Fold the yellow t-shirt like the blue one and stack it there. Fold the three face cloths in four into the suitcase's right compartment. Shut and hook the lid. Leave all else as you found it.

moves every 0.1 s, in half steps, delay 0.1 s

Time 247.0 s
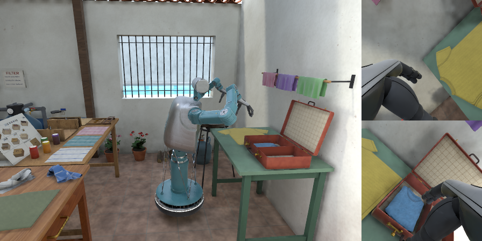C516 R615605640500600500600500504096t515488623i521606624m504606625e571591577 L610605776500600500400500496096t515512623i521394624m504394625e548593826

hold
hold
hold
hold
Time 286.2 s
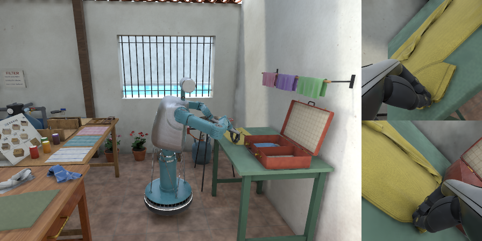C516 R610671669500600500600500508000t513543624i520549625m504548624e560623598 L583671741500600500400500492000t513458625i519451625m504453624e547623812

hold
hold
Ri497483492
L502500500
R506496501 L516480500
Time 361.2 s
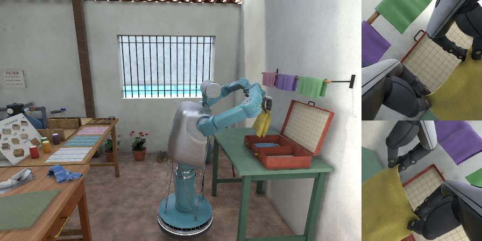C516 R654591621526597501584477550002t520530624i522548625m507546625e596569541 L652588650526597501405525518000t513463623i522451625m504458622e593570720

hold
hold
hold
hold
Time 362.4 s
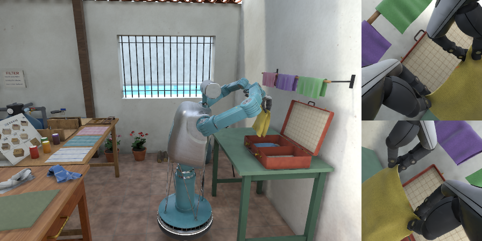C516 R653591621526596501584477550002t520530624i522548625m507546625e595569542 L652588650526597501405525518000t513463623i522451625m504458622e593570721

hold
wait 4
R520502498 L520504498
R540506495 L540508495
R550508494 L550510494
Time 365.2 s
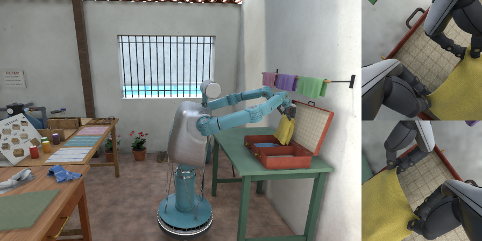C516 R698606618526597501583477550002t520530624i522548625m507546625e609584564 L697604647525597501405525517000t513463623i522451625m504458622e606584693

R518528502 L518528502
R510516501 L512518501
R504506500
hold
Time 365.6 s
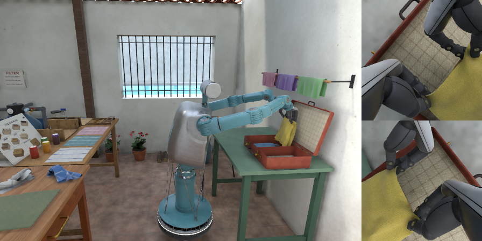C516 R701611618526597501583477550002t520530624i522548625m507546625e610587567 L700610647525597501405525517000t513463623i522451625m504458622e607587691

hold
hold
hold
hold
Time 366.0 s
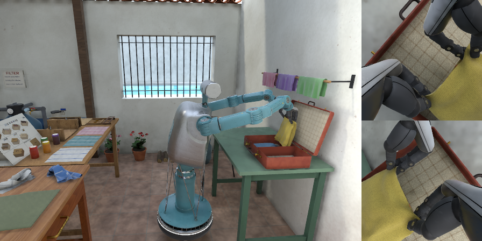C516 R701611618526597501583477550002t520530624i522548625m507546625e610587567 L700609647526597501405525517000t513463623i522451625m504458622e607587691

L498500502
hold
hold
hold
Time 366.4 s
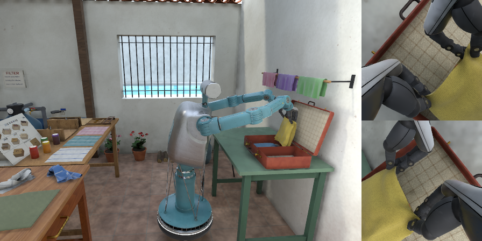C516 R701611618526597501583477550002t520530624i522548625m507546625e610587567 L700609647526597501405525517000t513463623i522451625m504458622e607587692

hold
hold
hold
hold
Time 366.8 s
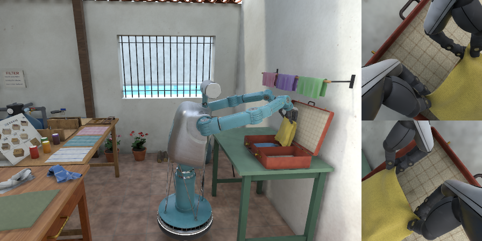C516 R701611618526597501583477550002t520530624i522548625m507546625e610587567 L700609647526597501405525517000t513463623i522451625m504458622e607587692

hold
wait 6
R498510500 L500510500e497496506
R498522500 L498522500e501504512
R498526500 L498526500e500510516
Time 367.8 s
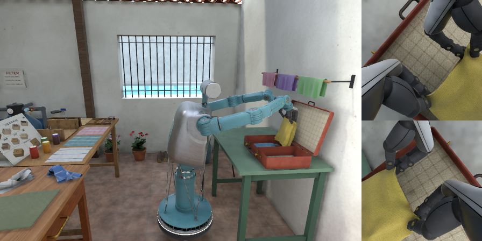C516 R701612618526597501583477550002t520530624i522548625m507546625e610587566 L700610647526597501405525517000t513463623i522451625m504458622e607587692

R498526500498500500500 L498526500
R496526500 L498524500
R494526501 L496524499
R488522499 L486522500
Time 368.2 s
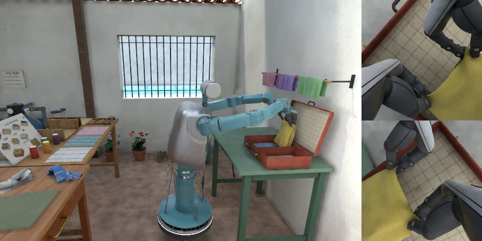C516 R701617618526597501583477551002t520530624i522548625m507546625e611589564 L700616647526597501405525517000t513463623i522451625m504458622e607589695

R478520499 L476520499
R469518498e493494463 L472520501
R469518498 L470520500
R471516497 L470520500
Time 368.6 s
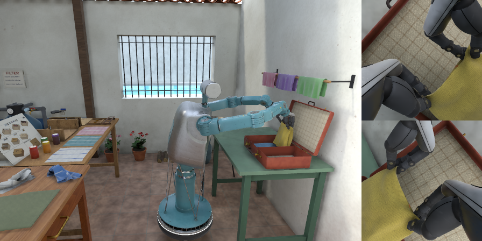C516 R696622618526597501583477550002t520530624i522548625m507546625e610590558 L696620647526597501405525517000t513463623i522451625m504458622e607591701

R472518499 L472518499
R472520499 L472520499
R472522499500500502500 L472520499500500502500
R472520499500500504500 L472520499
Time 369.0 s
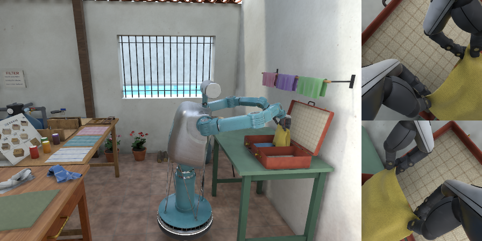C516 R690625618526597501583477550002t520530624i522548625m507546625e609590552 L689624647526597501405525517000t513463623i522451625m504458622e606592707

R472520499 L474520499500500504500
R472520499498500502500 L471520497e496500515
R471520497498500502500 L472520499499500504500e494498517
R472520499500500504500 L472520499
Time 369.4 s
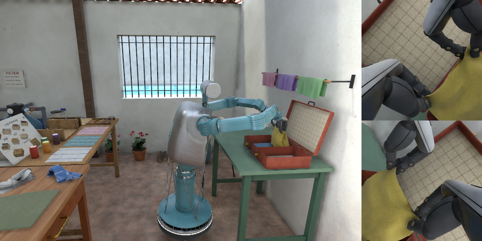C516 R684630618524597500584479550002t520530624i522548625m507546625e608591548 L683629647524597501404524517000t513463623i522451625m504458622e606593711

R472522499500500504500 L472522499500500504500
R474522499 L474522499
R473518497500500502500 L474520499
R471518497500500504500 L472520499499500504500
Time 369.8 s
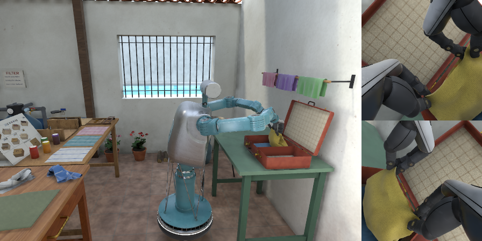C516 R678634618523597500584480550002t520530624i522548625m507546625e607592544 L677633647522597501404522517000t513463623i522451625m504458622e605594714

R472520499 L472520499
R474520499499500504500e497498492 L474520499500500504500
R474520499499500506500e497496494 L474520499501500506500
R474520501499500506500 L476520499
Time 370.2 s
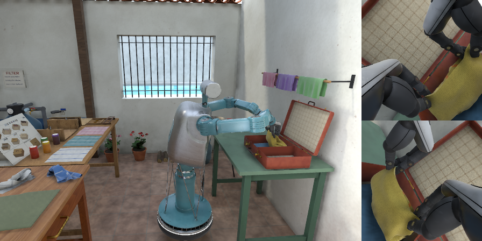C516 R673638618521598500585482550002t520530624i522548625m507546625e606593542 L671637647520598501403520517000t513463623i522451625m504458622e604595717

R476520499501500506500 L476520499499500506500
R476520499501500506500 L474522499499500506500
R476518499499498506500 L474520499501502506500e497500506
R474518499499498506500 L476520499501500506500e497498506
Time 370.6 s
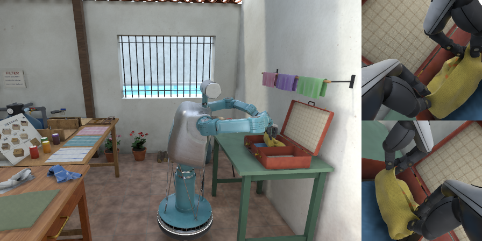C516 R667643618516599500586486550002t520530624i522548625m507546625e605593540 L666642647516599500403516517000t513463623i522451625m504458622e604597718

R474520499499500506500 L476518499499500506500
R476522499501500506500 L474522499501500506500
R476520499501500506500 L476520501501500506500
R474518499499500506500 L474520499501500506500
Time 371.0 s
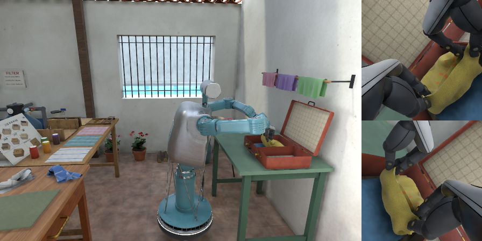C516 R662647618512599500586489550002t520530624i522548625m507546625e605595538 L660646647512599500402512517000t513463623i522451625m504458622e603598720

R474520499499500506500 L474520499499500506500
R474520499499500506500 L476522499499500506500
R478520499 L478520499
R486512500500500504500 L486512500500500502500
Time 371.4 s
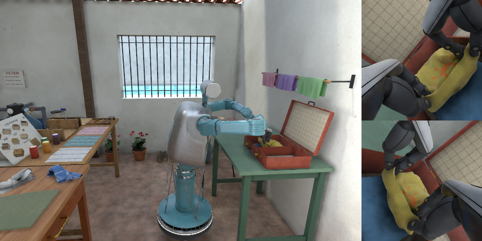C516 R656651618508600500586493550002t520530624i522548625m507546625e604596537 L655651647508600500402508517000t513463623i522451625m504458622e603600721

R494504499500500502500 L494504501500500502500
hold
hold
hold
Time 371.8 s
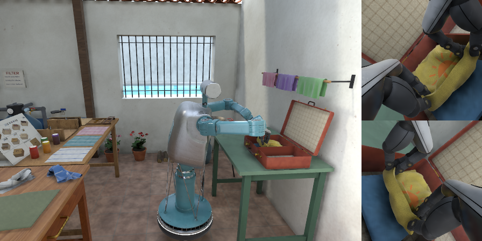C516 R654653617507600500586494550002t520530624i522548625m507546625e604597537 L653652647507600500402507517000t513463623i522451625m504458622e603600721

R494504501500498504500 L494504501500500502500
R488508501501498506500 L486508502499500506500
R486512502501500506500 L484512502499498508500
R484512502499500506500 L484512502499498506500
R484512502499498508500 L484514500499500506500
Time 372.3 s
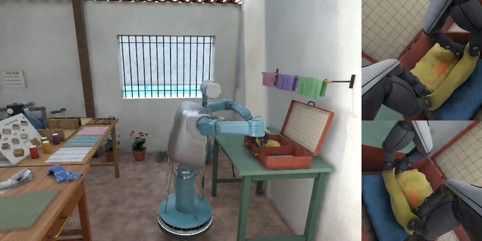C516 R652654618504600500586496551002t520530624i522548625m507545625e604598537 L651654647503600500401503516000t513463623i522451625m504458622e603601722

R484510502499498508500e500496502 L484512500501500508500
R486510502501498508500e500496502 L484512500501498508500
R486510502501498508500 L484512502499498506500
R486512502499498508500 L484512502499498506500
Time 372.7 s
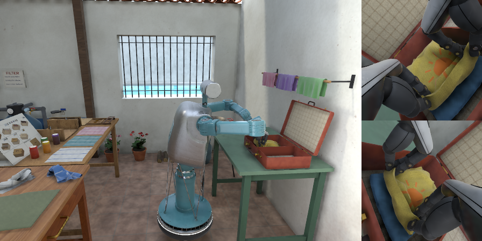C516 R648656618499600500586501552002t520529624i522548625m507545625e604597537 L647656647499600500401499516000t513463623i522451625m504458622e603602722

R488512501499498506500 L486512500499498506500e500498500
R488514499499498506500 L486512500499500508500
R488514499501498506500 L486512500501500508500
R488514499501498506500 L488512499501498506500
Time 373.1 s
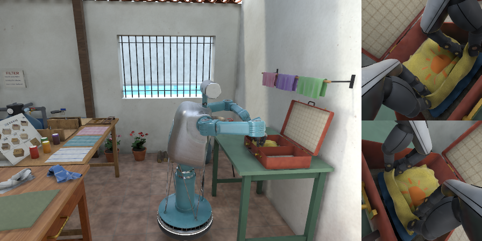C516 R646659618494600499585506553002t520529625i522547625m507545625e604598537 L644659647494600499401494515000t513463623i522451625m504458622e603602723

R490512499499498506500 L488512499499498506500
R494508501 L492508501
hold
R498502500500500502500
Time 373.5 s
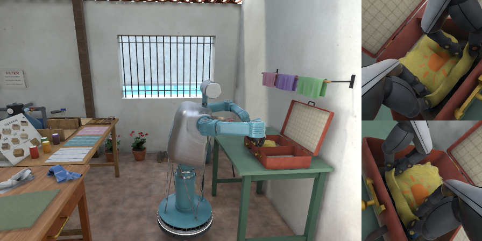C516 R644661619490600499584509554002t520529625i522547625m507545625e605599537 L641661648490599499401490514000t513463623i522451625m504458622e603603723

hold
hold
R500500500
Rt499529490i497483492m498493496 Lt505477491i497519490
R502500500t498521494i498493496m497501498 L502500500t504486495i498510495m500497500
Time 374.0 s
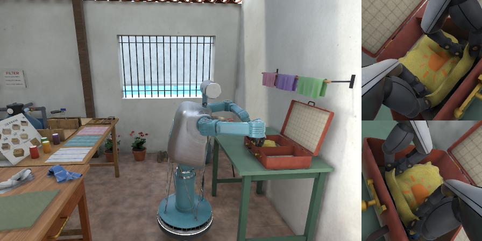C516 R643661619489599499584509553002t520529625i522547625m507545624e605599537 L641661648490599499401490514000t513463623i522451625m504458622e603603723

R504500500t496508498i500509501m498511501 L504500500t502500500i499494500m500485503
R506500499t496500500i500511500m498516501 L506500499t502508502i500488501m500481503
R506500501t496498500i500515500m499513500 L506500501t503509502i500485501m500488502
R506498501t497497500i500513499m499514500 L506498501t502508501i500489500m501490501
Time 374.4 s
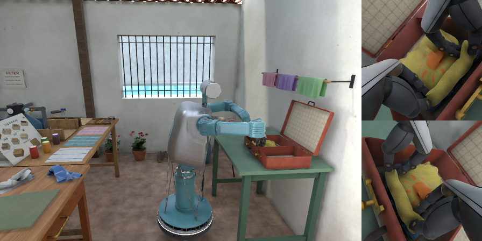C516 R644661618489599499584509553011t516531624i521557625m505557625e605599537 L642661648489599499401490514010t514467624i521442626m504442625e603604722

R506498501t499498500i500510500m499511501 L506498501t500503500i500494499
R506498499t500499500i500506500 L506498499
R506498501i500505500m500506500 L504496500t500499500i500499500m500499500
R504490500t501506499i500499500m500499500 L502490500i500501500
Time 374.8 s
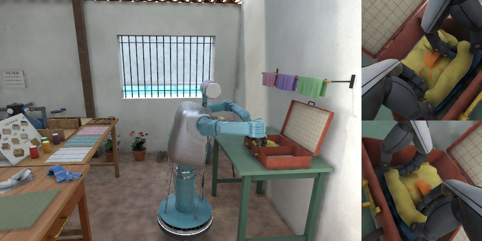C516 R645661618489599499584509554025t515529624i521569625m504569625e605599537 L643661648489599499401490514022t515472625i521434625m504436626e603603722

R500482500t501513497i500493499m500495499 L502482500i500502500
R500476500t502521493i500487497m500491498 L502478500
R500478500t502521491i499486496m501492497 L500478500
R500478500t501512496i500492498m501495499 L500478500
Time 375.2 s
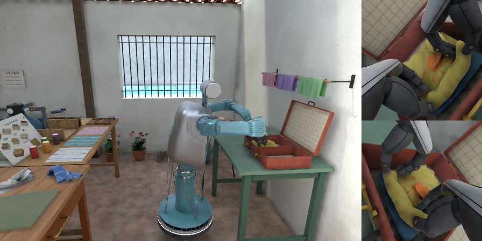C516 R646657619489599499584509554005t516543621i521562623m504563624e605598537 L643657648489599499401490514020t515471625i521436625m504436626e603602722

R498474500t501505498i500496499m500499500 L498474500
R494462501t500502500i500498500 L494462501
R490452499t500500501i500499500m500500501e492470497 L490452499e496468500
R490448499t499498501i500500501 L490446499
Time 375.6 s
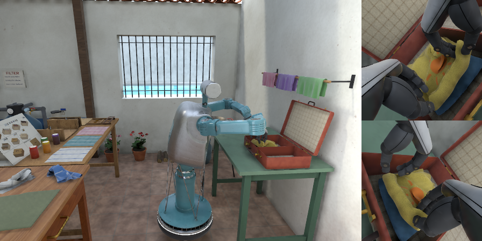C516 R645650619489599499584509554005t516542622i521562624m504563624e604595537 L643650648490599499401490514020t515471625i521436625m504436626e602599723

R490454499t499497501i500501501m500500501 L490454499
R494474499 L496474500
Rt500498501
Rt500498501
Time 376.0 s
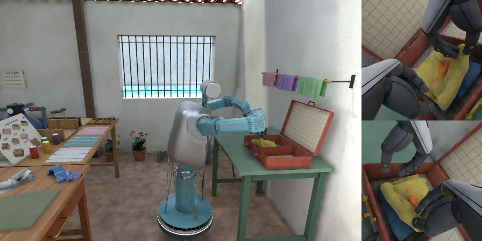C516 R643643618489599499584509554009t515539623i521564625m504563625e603590537 L641642648490599499401490514020t515471625i521436625m504436626e601594723

Rt500491501i500501500m500501500
hold
R490486485500508498500 L492486513502498498500
R473462457500518496500m500501500 L478460535501494496500
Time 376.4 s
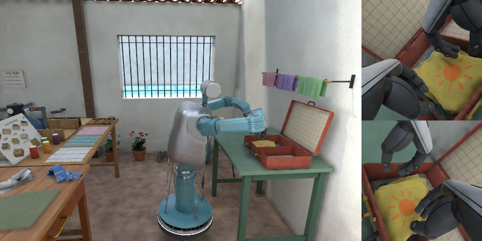C516 R643642618489599499584509553018t515531624i521564625m504564625e603590536 L641642648490599499401490514020t515471625i521436625m504436626e601594723

R458440437499526494500 L468440552501492494500
R451434429499528494500 L465436559501490496500
R451436429499528494500e445466448 L465438561501490496500
R453438429498528496500e446470452 L465438559501490496500
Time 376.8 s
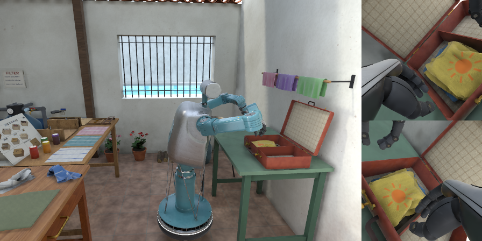C516 R634630605494600501593505537019t515530624i521565625m504564625e595585527 L635630659494600499400494507020t515471625i521436625m504436626e596589731

R451436429498530496500e444472456 L465436559501490496500
R451436429498530496500e445478458 L465436559501490496500
R451436429498528496500e443482461 L465438559501492496500
R453436429498528496500e443486463 L467436558503492496500
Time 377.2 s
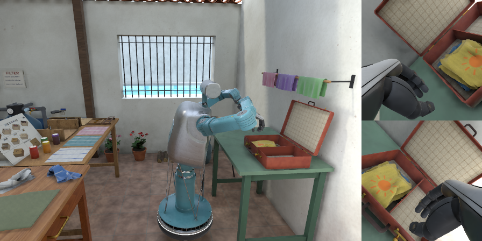C516 R624617591498600501599502516020t515530624i521565625m504564625e582580517 L628617672498600499400498500020t515471625i521436625m504436626e586584741

R463450444498522496500 L473450546501492496500
R480476472500512498500 L487476522
L499496506
L502502500502500502500
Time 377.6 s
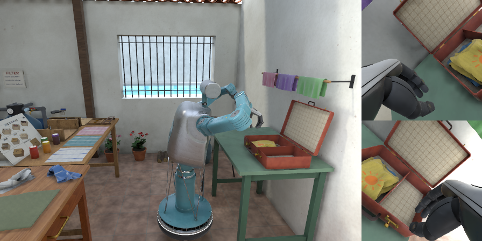C516 R618609582501600501600499503020t515530624i521565625m504564625e573578511 L624609679501600499400501496020t515471625i521436625m504436626e579581746

L500500500
hold
hold
L514510486500516500500t500502500i500498500m500498500
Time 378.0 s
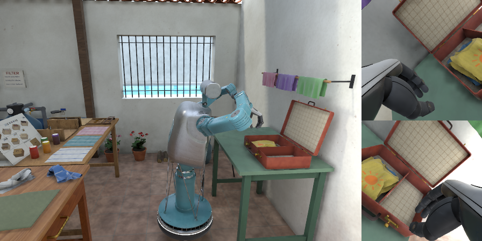C516 R618609582501600500600499503020t515530624i521565625m504564625e573578511 L624609679500600500400500496020t515471625i521436625m504436626e579581746

L529520472500530500500t500508500i500492500m500492500
L534524468500538500500t500513500i500487500m500487500e516520496
L534524468500538500500t500517500i500484500m500485500e514516496
R500498500 L534524468498538500500t500518500i500483500m500484500
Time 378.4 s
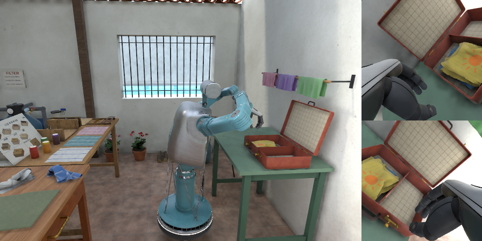C516 R618609582501600500600499503020t515530624i521565625m504564625e573578512 L629613674500600501402500518040t515480625i521425625m504425626e582584745

L534524468498538500500t500518500i500483500m500483500
L535524470500538500500t500517499i500486500m500482499
L534524468500538498500t500513499i500491500m500486499
L534524468498538498500i500495501m500492500
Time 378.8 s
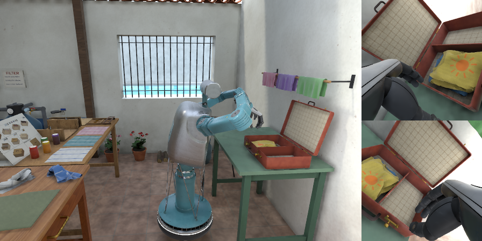C516 R618609582501600500600499503020t515530624i521565625m504564625e573578512 L637618667500600501410499544083t515502625i521405626m504403625e586588743

L534524468498538500500t500504500i500495500
L535524470500536500500m500499500
L534524468500536498500
L532524468500538498500
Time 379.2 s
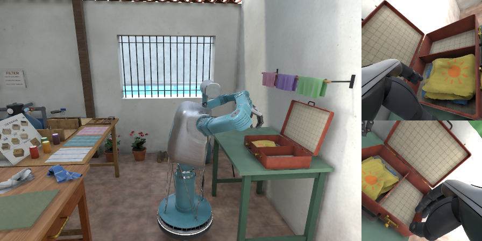C516 R618609582501600500600499503020t515530624i521565625m504564625e573578512 L644623660500600500426500567094t515509624i521401626m504398625e592593738

L534524468500538500500i500497499
L534524468500538500500
L534522468500538500500e529518458
L535524470500538500500e529514454
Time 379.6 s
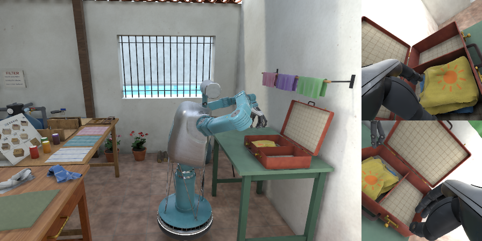C516 R618609582501600500600499503020t515530624i521565625m504564625e573578512 L651628653500600500447500585094t515508624i521402626m504398625e598598731

L535524470500538500500
L534524468500538498500
L534524468500538498500
L534524468500538500500
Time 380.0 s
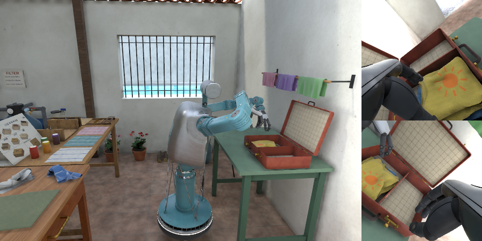C516 R618609582501600500600499503020t515530624i521565625m504564625e573578512 L658633646500600500473500596093t515508624i521402626m504398625e604601719

L532526468500534500500
L528538468500522498500
L525548471
L523554471
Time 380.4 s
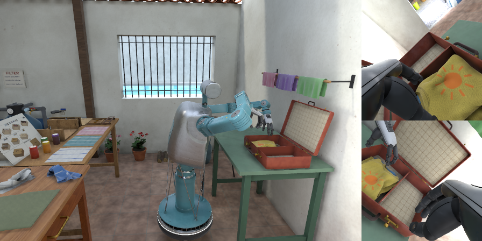C516 R618609582501600500600499503020t515530624i521565625m504564625e573578512 L664640639499600500493500600094t515508624i521401626m504398625e608605704

L520554469
L520554469
L521556471
L514566482
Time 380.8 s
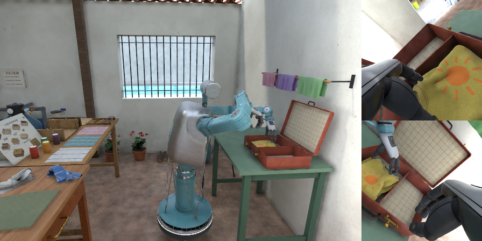C516 R618609582501600500600499503020t515530624i521565625m504564625e573578512 L668651632500600500493500600094t515508624i521401626m504398625e609609694

L505570493
L500546502
L500516502
Li500496499
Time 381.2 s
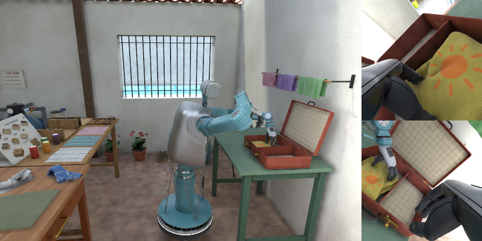C516 R618609582501600500600499504020t515530624i521565625m504564625e573578512 L669662631500600500493500600094t515508624i521401626m504398625e609615689

hold
Li500496498
hold
hold
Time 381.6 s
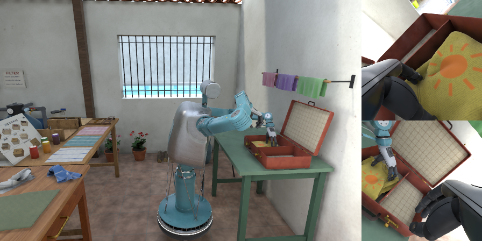C516 R618609582501600500600499503020t515530624i521565625m504564625e573578512 L670662631500600500493500600095t515508624i521399626m504398625e609615689

hold
Li501496498
Li501496497
Lt500499500
Li500496497
Lm500501501
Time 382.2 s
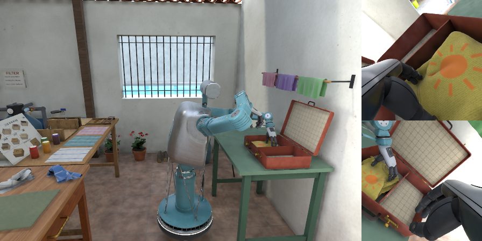C516 R618609582501600500600499503020t515530624i521565625m504564625e573578512 L670662631500600500493500600095t515508624i521398624m504398625e609615689

L500500500i500499500
Li500502502
L500502500i500504502
Li500503502
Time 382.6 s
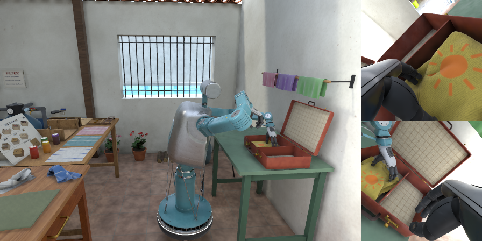C516 R618609582501600500600499503020t515530624i521565625m504564625e573578512 L670662631500600500493500600096t515508624i521396624m504398626e609615689

Lt499500500
Lm499500500
hold
Li500501500
L502502504t500499500m500500499
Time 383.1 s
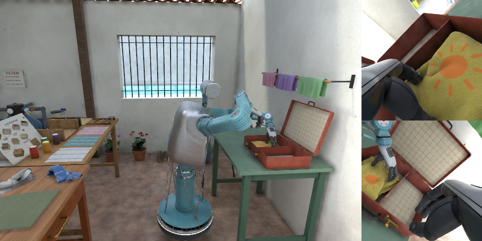C516 R618609582501600500600499503020t515530624i521565625m504564625e573578512 L670662631500600500493501600095t515509624i521398625m504399626e609615689

L507502505
L509502505
L511502505
L513502504502500502500
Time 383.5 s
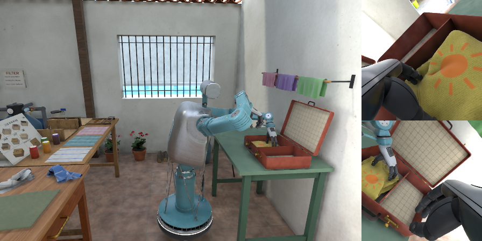C516 R618609582501600500600499503020t515530624i521565625m504564625e573578512 L671662631500600500493500600094t515508624i521398625m504398625e609615687

L513502504
L510502503
L509500505i499501501m500500501e489478445
L504502503t499499500e488484453
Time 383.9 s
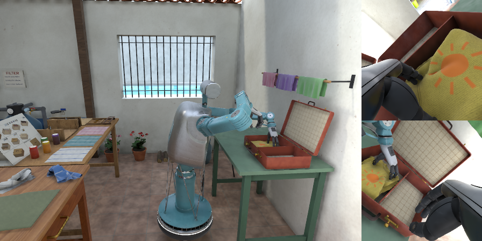C516 R618609582501600500600499503020t515530624i521565625m504564625e573578512 L673662632499600500493500600094t516508624i522398625m504398625e608612678

Lt499498500e493492475
Lt499497500e497498492
Lt500497500e498500500
Le498502500
